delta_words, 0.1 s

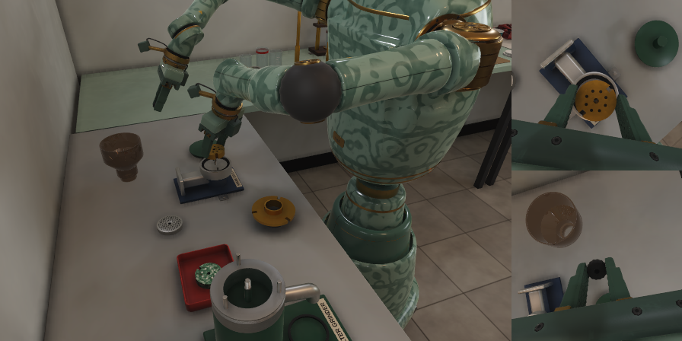R -275 431 962, -45 88 -15, -30 1 95, 24. L -113 489 825, -31 93 21, 55 0 83, 53. Base. Camera 604, -1 56 83, 100 1 0

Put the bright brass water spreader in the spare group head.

R right 0 close 6 L right 1 down 2 away 1 close 6
